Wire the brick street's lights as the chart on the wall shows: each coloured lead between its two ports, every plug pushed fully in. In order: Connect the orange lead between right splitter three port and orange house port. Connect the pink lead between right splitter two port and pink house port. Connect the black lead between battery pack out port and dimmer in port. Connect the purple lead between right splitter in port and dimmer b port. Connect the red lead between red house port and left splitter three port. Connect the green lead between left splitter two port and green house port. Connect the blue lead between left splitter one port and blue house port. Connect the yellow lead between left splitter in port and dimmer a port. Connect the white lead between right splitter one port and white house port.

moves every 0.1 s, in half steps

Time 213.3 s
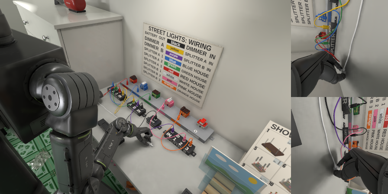C538 R509672376556574463555500584001t513529604i513550605m506537562r491534555l482533550e454630300 L421672459453574548428499430002t512472604i514452605m505463560r492466553l482468548e353628403

Ri502491497r500500497 Lm500500497r500500498l501500498
R498498498502500500500m500500497l501501498 Lr500500498
R498494498506500498500r500500498e506496492 L500496498502500498500m500500497r500500498l500500498
R498490498512502496500m500500497r500500498l500500498e512494484 L500490498502500496500e498504484
R498478496524504492500e517490470 L498478498502502486500m500500498r500500498l500500498e486504474
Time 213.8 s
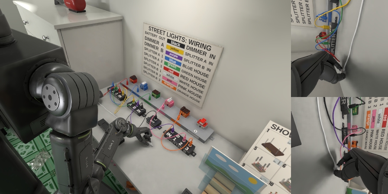C538 R509671376557575465555498584001t512530604i514550605m506537557r491534552l483533546e455629299 L421671459454575548428500430002t512472604i514452606m505463556r492466551l482468546e353628402

R500468494536504489500m500500497r500500498l500500498e509486460 L498468498502504476500t501490497m500500498r500500498e471502473
R500452492544504487500e499480452 L502454496503506466500e460496483
R498438496550502489500t502510497m500500498r500501498l500501498 L510440496503508460500e458490491
R500422506552502493500 L526426494499510458500m500499498r500499499l500499499
R504410522552500497500m500501498r500501498 L540418491497512456500
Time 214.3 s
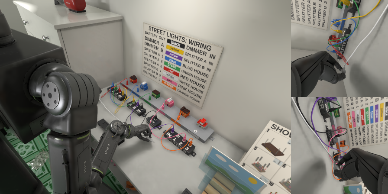C538 R509662376561578485556471578001t513530604i514550605m506537554r492535549l482534544e455626290 L423663459473582550427516433002t512472604i514452606m506463554r492466549l482467544e346627399

R509402548552498503500 L556412489493512454500
R513398574550498507500 L566414489489512454500
R512400596548498515500e527528564 L572420489485512454500r500499499l500499499
R512406612544496519500e552532583 L574428491483514456500
R510416622541496527500e568530599 L576442491479514456500
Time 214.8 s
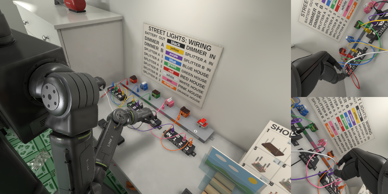C538 R511643391555582513558451565001t513530604i514550605m506538552r492535548l482534543e458629297 L437647456503589545430534437003t512472604i514452606m506462553r492465548l482466543e348627401

R510428626539496531500e568526611 L578452493477516458500
R508444626535496537500e574516613 L572468495473516458500
R504458620531496541500e564508611 L566480499471516461500
R498472600527498542500e558500591 L550490503469516465500
R493482578521498540500e547496569 L536496507469516471500
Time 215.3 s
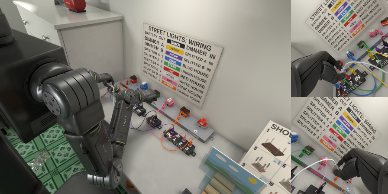C538 R512632416534588533569453555001t513530604i514550605m506538552r492535548l482534543e471632318 L452641455531591526434541437003t512472604i514452606m506462553r492465547l482466543e353627406

R491492550515500530500e533496543 L520498508476512478500
R491496528508498520500e516498526 L510498506482508484500
R494498512e506498512
Re500500506
R498500500502500502500
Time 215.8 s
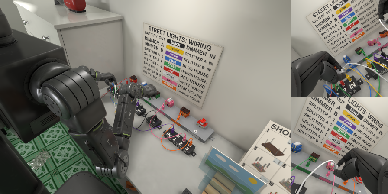C538 R510631423521590539575460552001t513530604i514550605m506538552r492535548l482534543e475632324 L455640456542590514434540436003t512472604i514452606m506462553r492465547l482466543e352625410

hold
hold
hold
B500500499
Rt503509497r500501499l500501499 B500497492
